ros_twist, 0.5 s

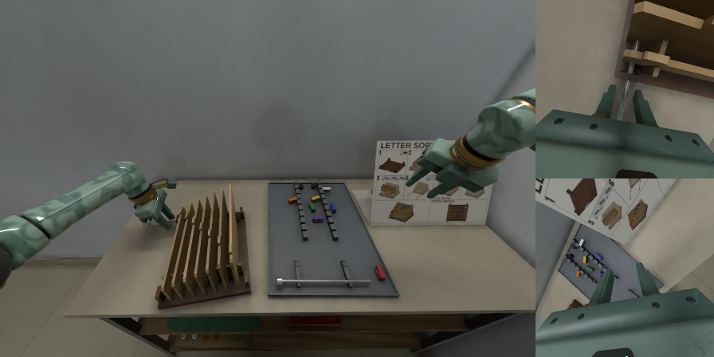R 512 -379 1036, 34 0 -94, -60 -77 -22, 40. L 576 342 821, 4 -23 -97, -99 -16 0, 32. Base. Head 0 39. Camera 169 0 1341, 78 0 -63, 0 -100 0

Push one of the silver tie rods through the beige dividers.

right_twist: {linear: {x: 0.000, y: 0.000, z: 0.000}, angular: {x: 0.00, y: 0.00, z: 0.00}}
right_gripper: {position: 0.040}
left_twist: {linear: {x: -0.028, y: 0.171, z: 0.008}, angular: {x: 0.00, y: 0.00, z: 0.00}}
left_gripper: {position: 0.032}
cmd_vel: {linear: {x: 0.000, y: 0.000}, angular: {z: 0.000}}
head: {pan: 0.00, tilt: 0.00}
